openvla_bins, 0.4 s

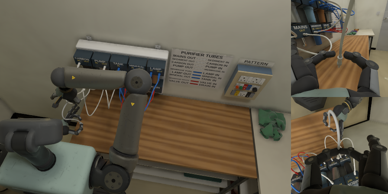R -378 16 1093, -22 39 89, -91 -41 -4, 0, tips 0 -10 130, 23 77 146, 0 5 131, -23 77 146. L -367 144 1280, 95 -28 11, 31 88 -37, 18, tips 0 19 129, 23 -102 129, 0 -17 131, -23 -102 129. Base. Camera 1329, 2 -56 -83

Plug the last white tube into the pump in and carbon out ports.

128 128 128 128 128 128 0 128 128 128 128 128 128 128 128 128 128 128 128 126 129 127 128 128 128 38 128 128 128 128 128 128 128 128 128 128 128 128 128 128 128
